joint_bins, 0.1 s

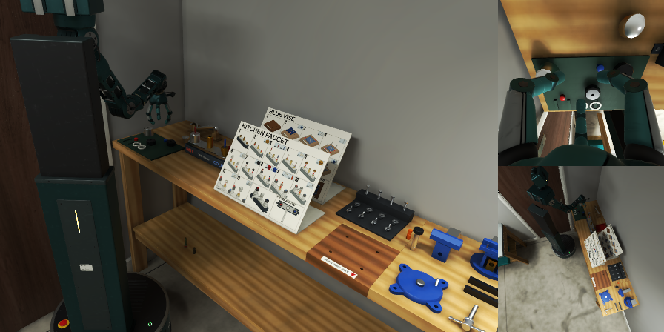R joints 25 26 87 24 -81 143, 540 -170 111, -1 0 -100, -97 -25 1, 57, tips 0 -37 152, 32 18 153, -32 18 152. Torso joints 833. Base. Camera -1285 -526 791, 89 -6 -45, -4 -100 5

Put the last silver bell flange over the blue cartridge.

119 131 117 127 137 129 99 128 128 128 128 128 128 128 128 128 128 128 128 128
